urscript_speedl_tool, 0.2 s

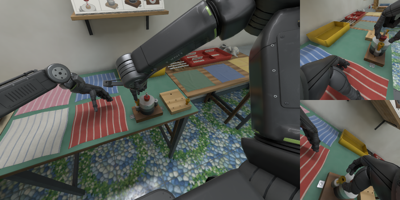R -57 330 355, 0 100 0, 1 0 100, 26, tips 12 20 104, 19 58 105, 6 59 105, -8 34 55, -18 32 50. L -213 382 354, 39 83 -41, -35 -28 -90, 81, tips 13 10 103, 18 -89 104, 3 -90 105, -11 -90 102, -24 -88 86. Base. Head -20 45. Camera 467, 0 71 71, 100 0 0

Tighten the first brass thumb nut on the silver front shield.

speedl(in_tool([0.003, 0.005, 0.033, 0.00, 0.00, -0.63]), a=5) # right
rq_move(195) # right
set_thumb([-0.005, 0.006, 0.000]) # right
set_index([0.005, 0.000, 0.000]) # right
set_middle([0.000, -0.001, -0.001]) # right
set_ring([0.000, 0.001, 0.004]) # right
set_little([-0.001, 0.003, -0.002]) # right
speedl(in_tool([0.000, 0.000, 0.000, 0.00, 0.00, 0.00]), a=5) # left
rq_move(0) # left
set_thumb([0.000, 0.000, 0.000]) # left
set_index([0.000, 0.000, 0.000]) # left
set_middle([0.000, 0.000, 0.000]) # left
set_ring([0.000, 0.000, 0.000]) # left
set_little([0.000, 0.000, 0.000]) # left
set_base([0.000, 0.000, 0.00])
set_head([0.00, 0.00])
